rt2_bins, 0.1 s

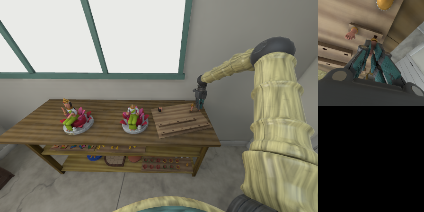R 765 -612 85, -18 3 -98, -8 -100 -1, 12. Base. Head -19 38. Camera 133 -30 702, 75 -25 -61, -32 -95 0

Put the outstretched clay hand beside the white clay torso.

0 128 139 142 128 128 126 255 128 128 128 128 128
